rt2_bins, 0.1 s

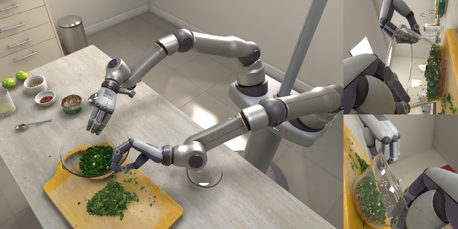R 826 -244 99, 72 15 -68, 36 76 54, 0, tips 17 40 136, 23 54 136, 5 54 137, -12 57 134. L 855 -77 94, 91 -18 -36, -5 83 -55, 0, tips 16 -40 136, 23 -54 136, 6 -55 136, -12 -56 134. Camera 1040 409 831, -45 -53 -72, -76 65 0

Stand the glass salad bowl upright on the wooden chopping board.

0 128 128 128 128 128 128 255 127 118 132 128 132 130 128 132 130 128 130 129 128 128 128 128 128 128 255 127 138 132 128 124 129 128 125 129 128 125 129
